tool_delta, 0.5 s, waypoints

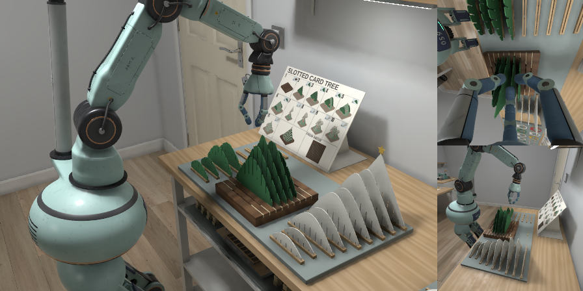R 87 570 1360, -14 97 -19, 99 13 -8, 19, tips 0 -17 147, 15 9 146, -15 9 147. Base. Camera 797, -2 43 90, 100 5 0

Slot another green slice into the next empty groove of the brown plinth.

R575392566481516440501i500500500m500500500
